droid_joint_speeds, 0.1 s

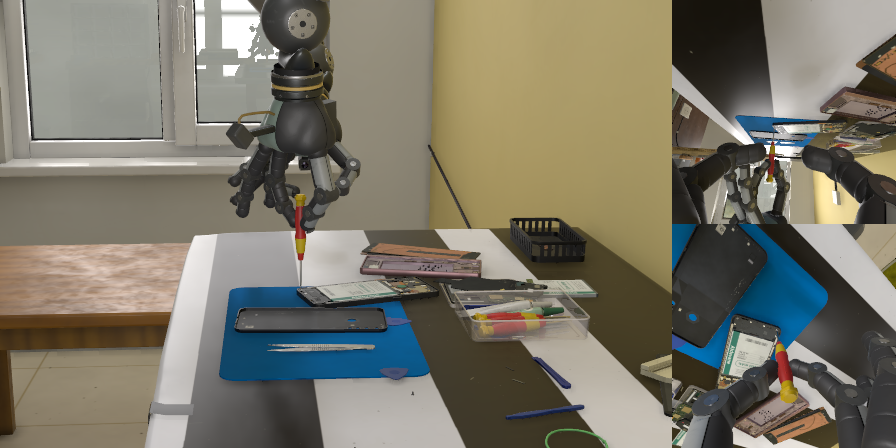R joints 74 2 -100 107 -76 -22 59, 332 95 798, 2 14 -99, -69 72 9, 5, tips 0 -12 144, 23 78 145, 0 11 145, -23 78 145. L joints 75 81 -118 112 -30 24 -63, 348 270 788, 0 -71 -71, 100 0 0, 29, tips 0 24 129, 23 -102 129, 0 -23 131, -23 -103 129. Torso joints 726. Base. Camera 321 -1054 1051, 4 97 -22, 100 -4 0

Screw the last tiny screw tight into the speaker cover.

[0.18, -0.21, -0.25, 0.07, 0.01, -0.12, 2.33, 1.00, 0.000, 0.000, 0.000, 0.000, 0.000, 0.000, 0.000, 0.000, 0.000, 0.000, 0.000, 0.000, -0.01, -0.01, 0.00, -0.01, 0.01, 0.00, 0.00, 0.77, 0.000, 0.000, 0.000, 0.000, 0.000, 0.000, 0.000, 0.000, 0.000, 0.000, 0.000, 0.000, 0.003, 0.000, 0.000, 0.00]
